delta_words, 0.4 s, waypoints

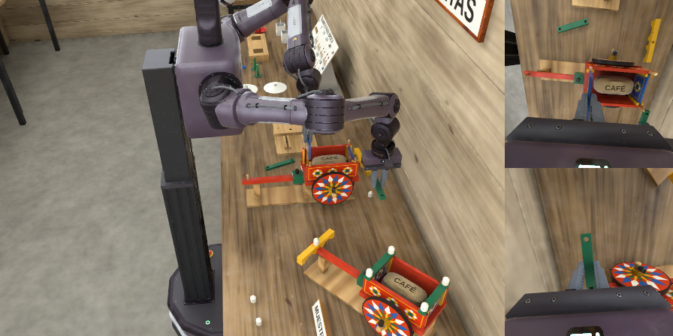R 344 1004 1168, 0 100 0, -100 0 -6, 17. L 132 908 1295, 0 100 1, 100 0 6, 5. Base. Camera 1153, -3 62 78, 100 5 0

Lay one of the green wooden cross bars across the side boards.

R right 0 close 17 L down 10 close 5 B500500500
